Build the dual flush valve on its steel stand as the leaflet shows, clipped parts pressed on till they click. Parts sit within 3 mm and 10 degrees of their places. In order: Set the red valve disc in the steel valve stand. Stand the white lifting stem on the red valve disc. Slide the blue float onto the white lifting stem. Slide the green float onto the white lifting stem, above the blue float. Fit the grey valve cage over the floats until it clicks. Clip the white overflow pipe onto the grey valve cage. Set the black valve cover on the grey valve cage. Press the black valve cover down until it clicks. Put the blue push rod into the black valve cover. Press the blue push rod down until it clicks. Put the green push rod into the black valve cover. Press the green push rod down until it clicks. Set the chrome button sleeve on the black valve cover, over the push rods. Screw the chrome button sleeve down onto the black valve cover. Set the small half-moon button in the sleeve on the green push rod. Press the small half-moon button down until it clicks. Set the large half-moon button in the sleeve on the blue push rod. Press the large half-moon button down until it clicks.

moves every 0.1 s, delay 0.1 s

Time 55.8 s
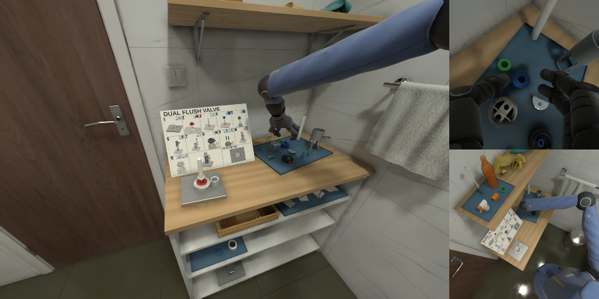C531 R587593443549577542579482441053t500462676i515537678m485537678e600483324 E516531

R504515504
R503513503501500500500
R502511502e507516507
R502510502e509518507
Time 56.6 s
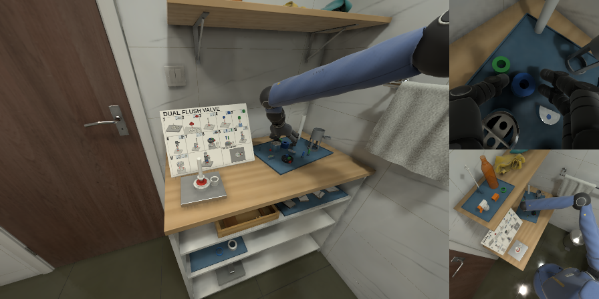C531 R590604446549577542579482441053t500462676i515537678m485537678e604492328 E516531

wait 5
R499498499
hold
hold
hold
Rt500510500m500488500
hold
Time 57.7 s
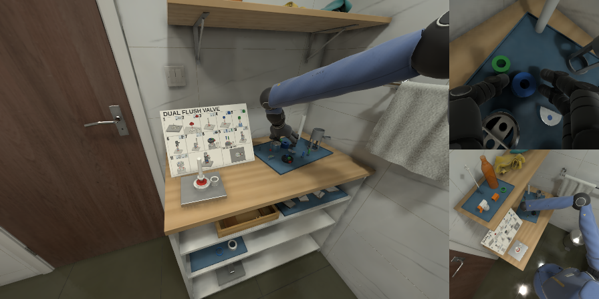C531 R590604446549577542579482441052t500462676i515537678m485537678e604492328 E516531

hold
Rm500495500
Rt500505500m500492499
Rt500507500m500489499
Rt500509499m500487498
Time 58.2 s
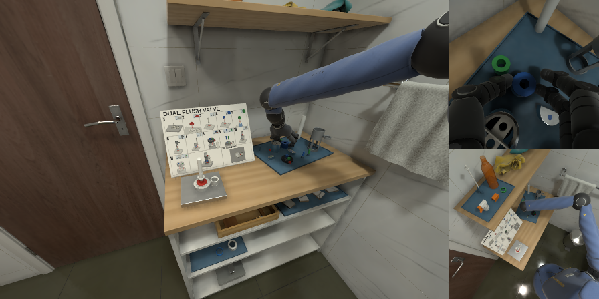C531 R590604446549577542579482441040t500470677i515537678m485528679e604492328 E516531

Rt500510498m500485496
Rt500511497m500483494
Rt500512495
hold
hold
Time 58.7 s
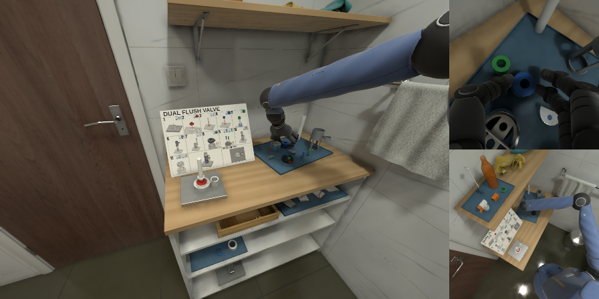C531 R590604446549577542579482441038t500471677i515537678m485527679e604492328 E516531

R496488494
R493477489
R494466485500499500500
R494463482500497500500
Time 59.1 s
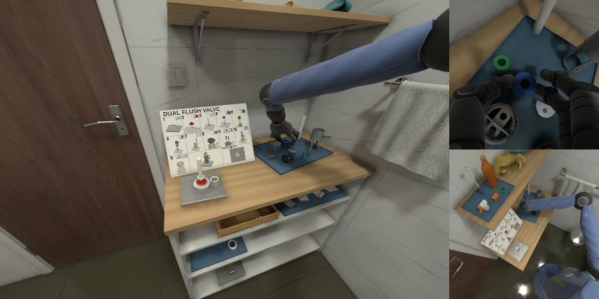C531 R588596442548576543579482442038t500472676i515537678m485527679e605487324 E516531

R482471475500492500500
R467481470500488500500
R459486468500487500500e506482484
R457488468500487500500e504483485
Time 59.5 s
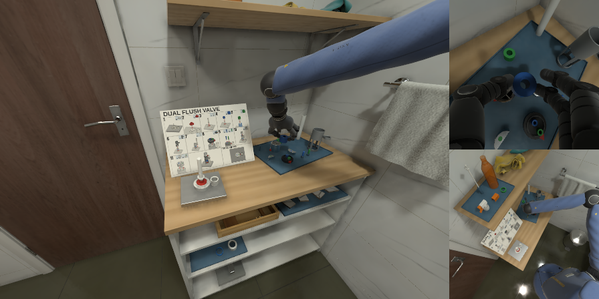C531 R577587430541576550587483455038t500472676i515537678m485527679e609477316 E516531

R456487468499486500500e504485485
R458487467499486500500e505487485
R458487467499486500500e505487486
R458487468499486500500e504488487
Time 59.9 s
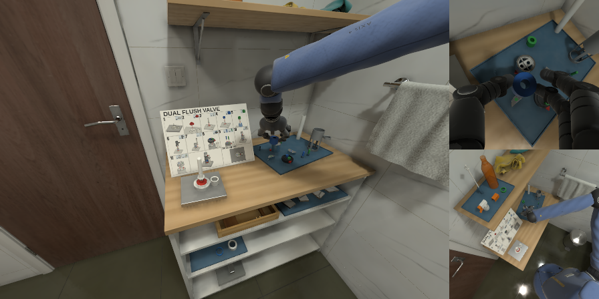C531 R559582417531576558595482474038t500472676i515537678m485527679e610469309 E516531

R457488468499486501500e503489488
R457488468499486501500
R457487468499486500500
R457487468500486500500
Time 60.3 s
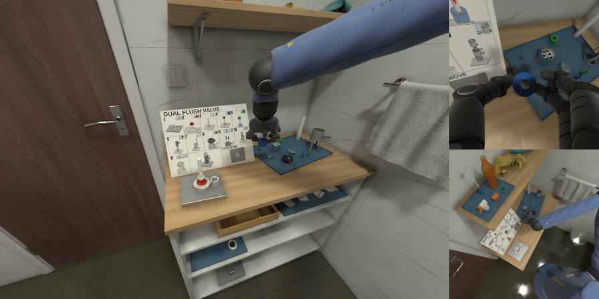C531 R540577403518576562598482494038t500472676i515537678m485527679e610464304 E516531

R457487468500486501500e501491489
R458488468499485501500e501491489
R458487468499485500500
R457487468499486500500
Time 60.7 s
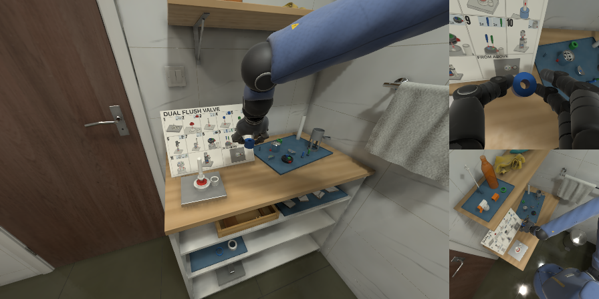C531 R522572390505576565597482515038t500472676i515537678m485527679e608459299 E516531

R457488468499486500500
R457488468499486501500
R456488469500487501500e494493495
R455489471500489500500e485491497
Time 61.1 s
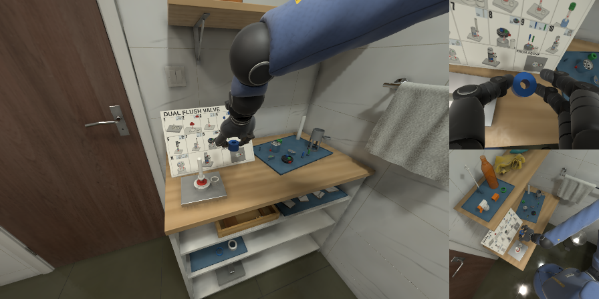C531 R504567376492576564592482533038t500472676i515537678m485527679e605455296 E516531

R452490473499493500500e474489500
R452492476e465488503
R456494479e463488503
R462496483e467491502
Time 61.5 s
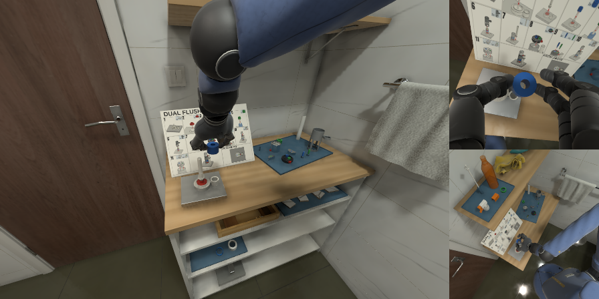C531 R485564366488577563590482539038t500472676i515537678m485527679e590449296 E516531

R475502488e478497504
R486507493e489502507
R495506498e497503506
R498502499e501502503
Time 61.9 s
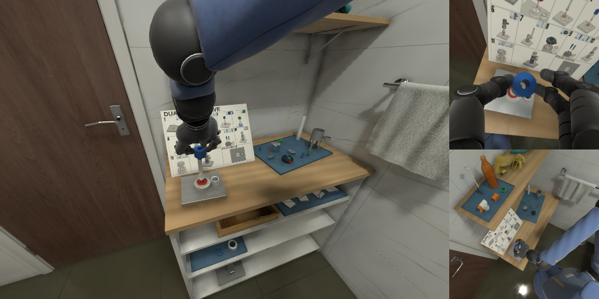C531 R478566363488577563590482539038t500472676i515537678m485527679e582448298 E516531

R499500499500499500500e503502502
hold
hold
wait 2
R498499499
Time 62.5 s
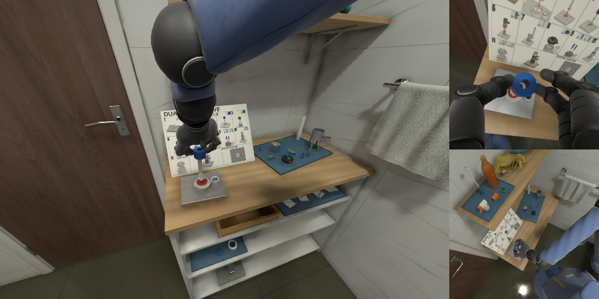C531 R478566363488577563590482540038t500472676i515537678m485527679e583448298 E516531

R496499498500500498500
R496501497
R497503498
R499504499
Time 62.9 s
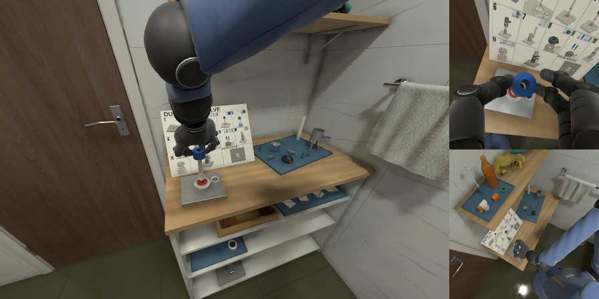C531 R477567362489577563590480540038t500472676i515537678m485527679e580448298 E516531

R499504500
R498504499
R498503499
R499502499
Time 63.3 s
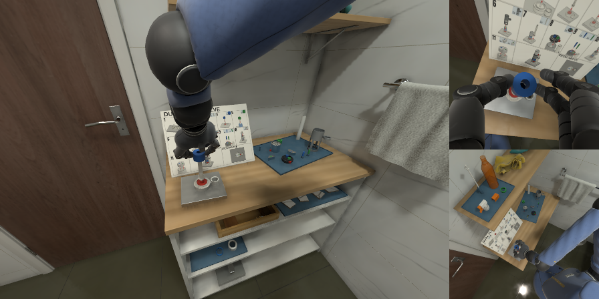C531 R477569362489577563590480540038t500472676i515537678m485527679e580448299 E516531

R499502499
R499503499
R499504500
R499505500
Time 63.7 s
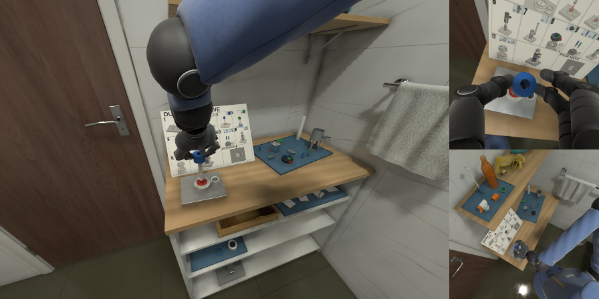C531 R477570362489577563590481540038t500472676i515537678m485527679e579449300 E516531

R499505499
R499505499
R499505499
R499505499
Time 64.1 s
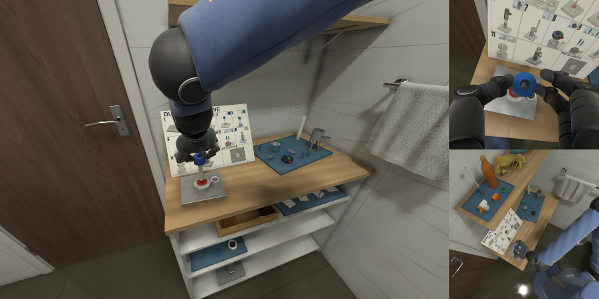C531 R477573362489577563590481540038t500472676i515537678m485527679e578450302 E516531

R499505499
R499505499
R498505499
R498505500
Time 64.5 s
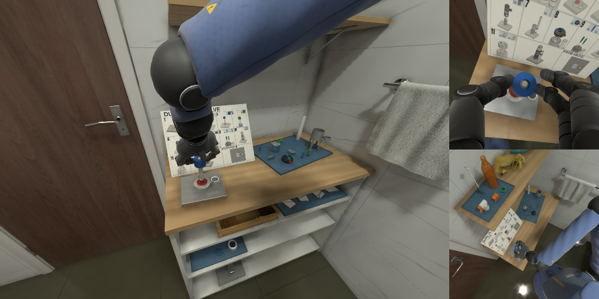C531 R477575362489577563590481540038t500472676i515537678m485527679e578451303 E516531

R499505500
R499504499
R499504499
R499505499
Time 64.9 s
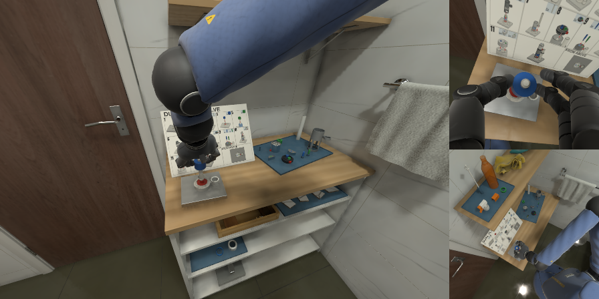C531 R477578362489577563590480540038t500472676i515537678m485527679e577452305 E516531

R499505499
R498505499
R498504499
R499505499
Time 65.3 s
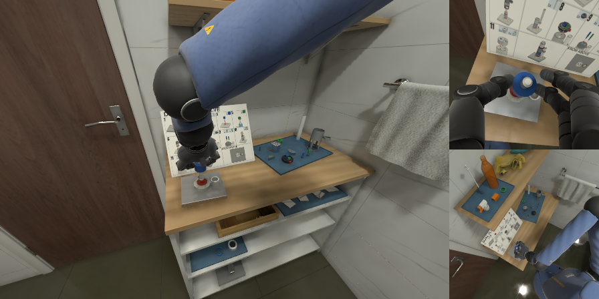C531 R477580362489577563590480540038t500472676i515537678m485527679e576453306 E516531

R499505500
R499505500
R499504499
R499504499
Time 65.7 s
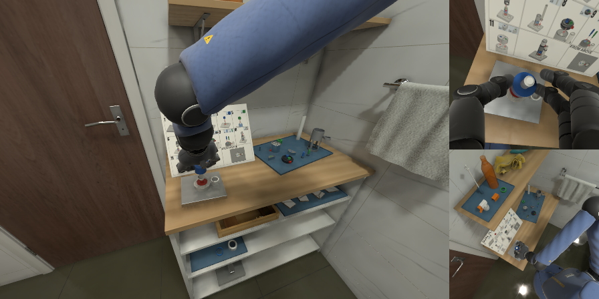C531 R477583362489577563590481540038t500472676i515537678m485527679e575455308 E516531

R499505499
R499505499
R499505499
R499505499
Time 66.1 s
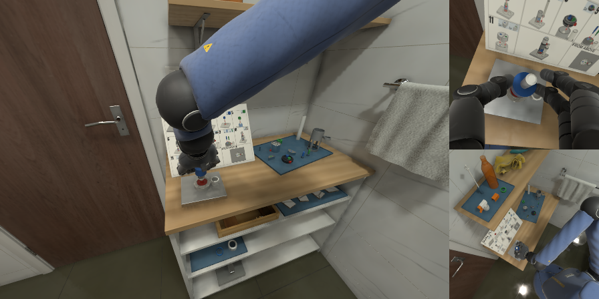C531 R477585362489577563590481540038t500472676i515537678m485527679e574456309 E516531

R499505499
R499505500
R499505500
R498505499
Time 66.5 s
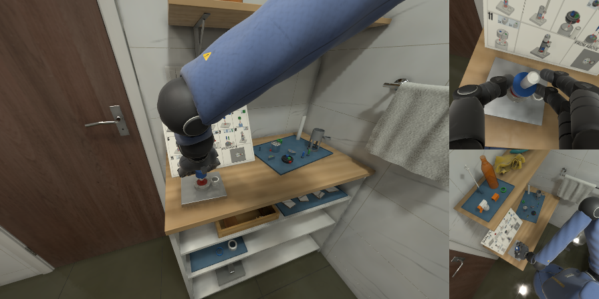C531 R477588363489577563590480540038t500472676i515537678m485527679e573457311 E516531

R498505499
R499503499
hold
hold
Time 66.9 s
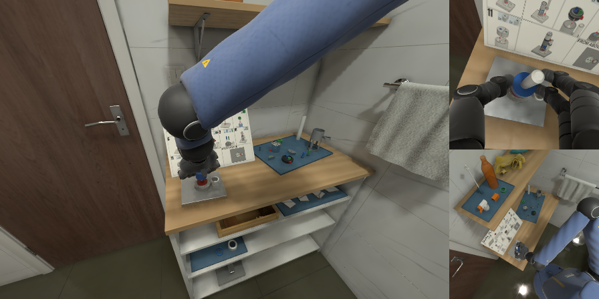C531 R477589362489577563590480540038t500472676i515537678m485527679e573458312 E516531

hold
Rt500500501m500498499
Rt500499500m500499500
Rt500499500i500502500m500501500
Rt500498499i500503500m500502500
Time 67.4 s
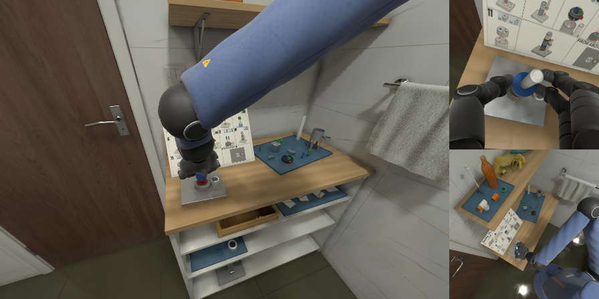C531 R477589362489577563590480540040t500470677i515537678m485529679e573458312 E516531

Rt500497500i500505500m500504500
Rt500493500m500508499
Ri500501500
Rt500496500i500497500m500504499
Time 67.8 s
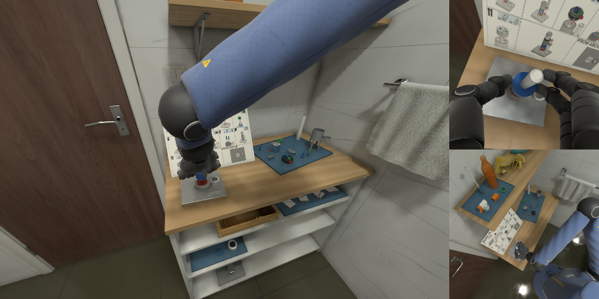C531 R477589362489577563590480540049t500466677i515541678m485534679e573458312 E516531

Ri500495500
Ri500495500m500499500
hold
Ri500498500m500499500
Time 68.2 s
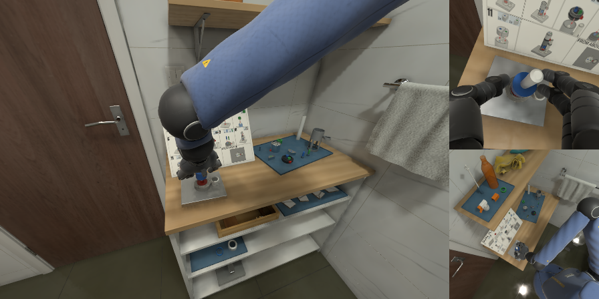C531 R477589362489577563590480540050t500463677i515537678m485536678e573458312 E516531

hold
R499493499
R499482500
R501475506500502500500
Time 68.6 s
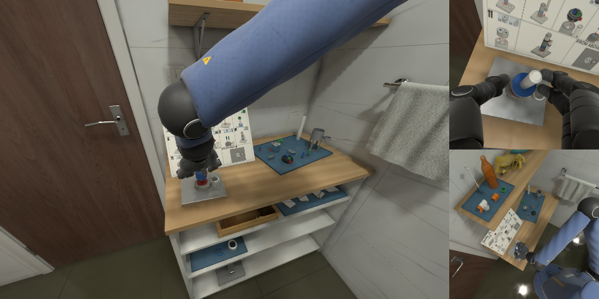C531 R477586362489577563590481540050t500463677i515536678m485536678e574457310 E516531

R505474516501504500500
R508476528501506500500e510496493
R511478538501507500500e508499497
R514480543502508501500e507502501
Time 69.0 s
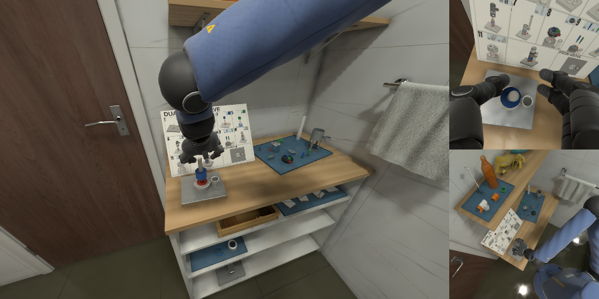C531 R481576374494576564593480532050t500463677i515536678m485536678e578454307 E516531

R514481545502509501500e505503503
R517482543502509501500e505504503
R522483541502509500500e508504502
R531487535502508500500e513505501
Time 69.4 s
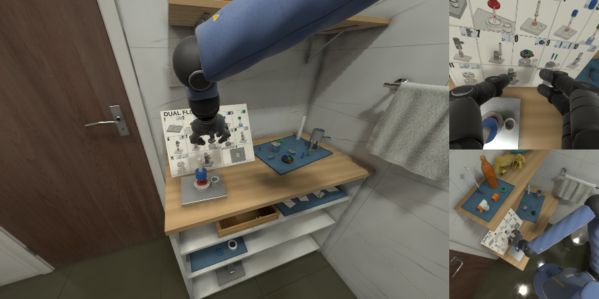C531 R490568393501575566596481519050t500463677i515536678m485536678e581456307 E516531

R539494528502507499500
R544498522502506498500
R546500519502506498500
R546500518501506498500
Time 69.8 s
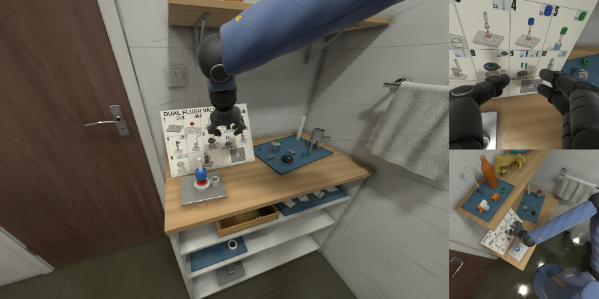C531 R509567404509574567597480510050t500463677i515536678m485536678e591458306 E516531

R546500518501506498500e524506497
R547500518501506498500e523505496
R546500518501505498500e523507497
R546500518501505498500e523508498
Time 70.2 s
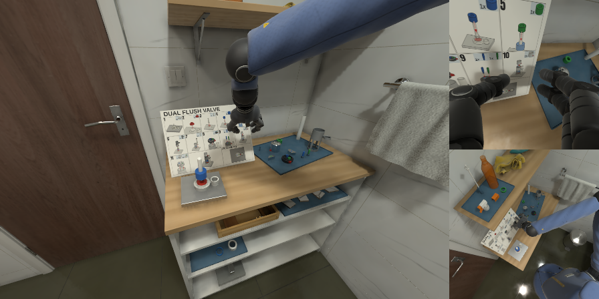C531 R529568412516573567597477502050t500463677i515536678m485536678e601460305 E516531

R547500518501506498500e522509498
R546500519501506499500e521510498
R545503520500505499500e521511500
R543506523500504499500e520514503
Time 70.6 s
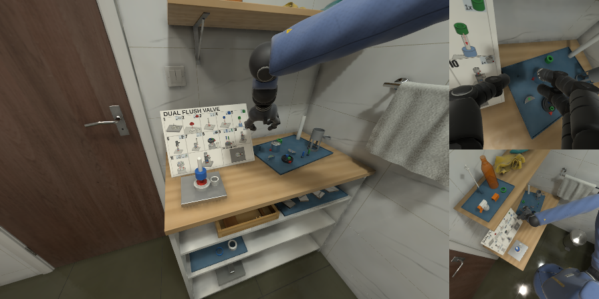C531 R550568420522573565597476494050t500463677i515536678m485536678e610464303 E516531

R539512527501503499500e518518508
R535517530e517522511
R531520532e516524513
R529522533501500500500e514526514
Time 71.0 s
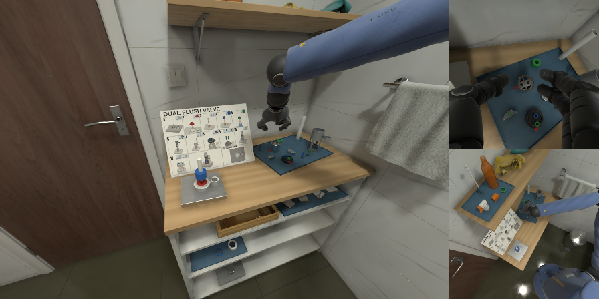C531 R566576433524572565597475491050t500463677i515536678m485536678e617472307 E516531

R529523534e513526514
R528522533
R526521531
R522518527501499501500e520535513
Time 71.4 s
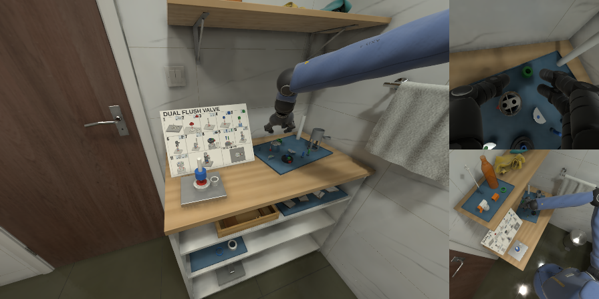C531 R579586447524572565597476491050t500463677i515536678m485536678e621482313 E516531

R517513521e521535511
R511508513e512523508
R503502505
hold
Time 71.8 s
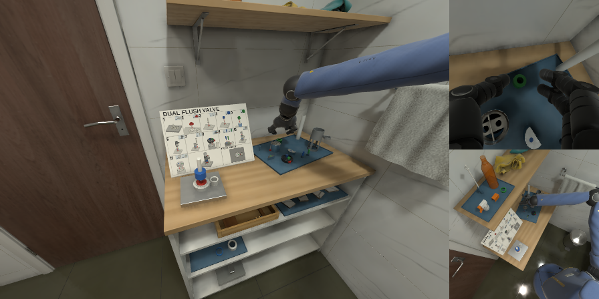C531 R585591454523572565597477492050t500463677i515536678m485536678e626491315 E516531

R498498499
hold
R500503501t500503499i500498499m500497499
R500510504t500512497i500490498m500490498
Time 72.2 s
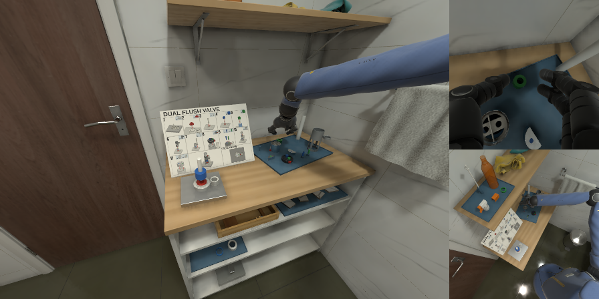C531 R585591454523572565597477492049t500464676i515536678m485535678e626491316 E516531

R500515506t500503499i500497499m500497499
R501516506t500513497i500489498m500490498
R501515505t500496502i500501501m500502501
R501513504501500500500
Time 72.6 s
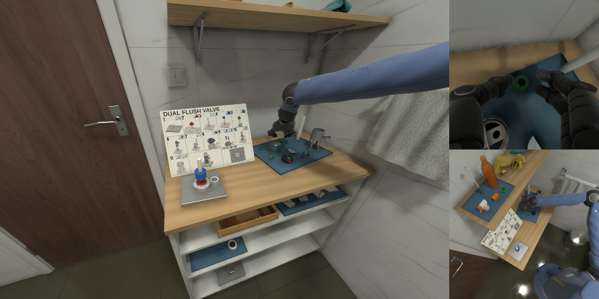C531 R585599457523572565597477492031t500474674i515527676m485527677e626496319 E516531

R500510504
R500509503
R500508503
R501507503i500501500
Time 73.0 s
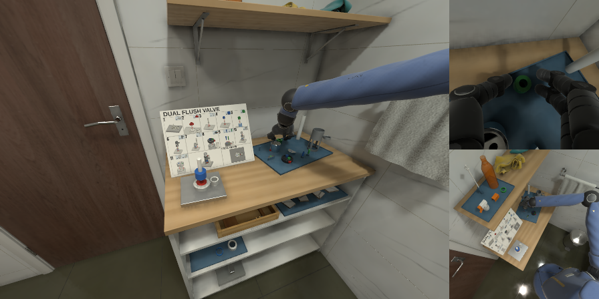C531 R586604458523572566597477492041t500467677i515531678m485531678e626499320 E516531

R500504502
hold
hold
hold
Rt500511500m500487500
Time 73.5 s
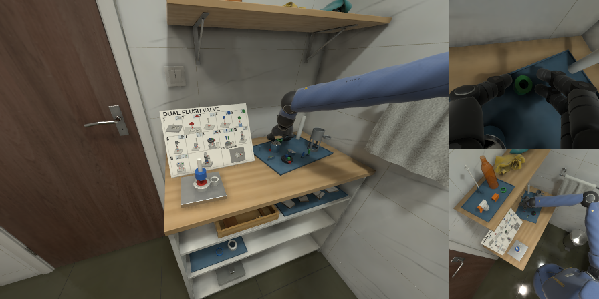C531 R586605459523572566597477492042t500467677i515531678m485531678e626500321 E516531

hold
Rm500489500
Rt500505500m500493500
Rt500508498m500490498
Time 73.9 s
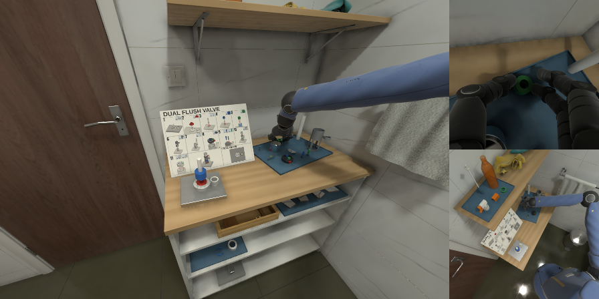C531 R586605459523572566597477492030t500475677i515531678m485523679e626500321 E516531

Rt500510498m500485497
Rt500512497m500482495
Rt500514496m500480493
Rt500515494m500479492
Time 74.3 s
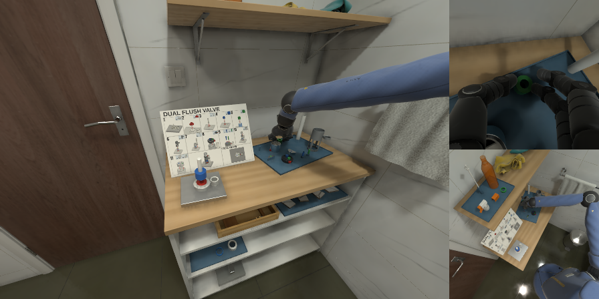C531 R586605459523572566597477492028t500477678i515531678m485523680e626500321 E516531

Rt500516493
hold
hold
R499488499
